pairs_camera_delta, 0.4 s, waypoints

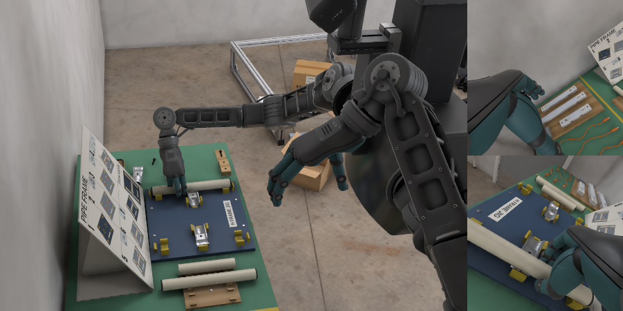R -166 102 1682, 5 80 60, 18 58 -79, 21, tips 15 30 124, 24 66 125, 6 66 125, -10 43 55. L 124 53 888, -3 82 58, 99 -7 15, 96, tips 15 12 123, 21 -106 124, 4 -106 125, -13 -107 122. Base. Camera 1848, 2 -82 -58

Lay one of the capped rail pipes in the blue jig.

R: position x=-1 y=-1 z=+1 rotation rx=+0.0 ry=-0.1 rz=-0.1 grip=+13 thumb thumb_x=+0 thumb_y=-8 thumb_z=+0 index index_x=+0 index_y=+7 index_z=+0 middle middle_x=+0 middle_y=+7 middle_z=+0 ring ring_x=+0 ring_y=-1 ring_z=+3 | L: position x=+0 y=+0 z=+0 | base forward=+0 left=+0 turn_left=+0.0
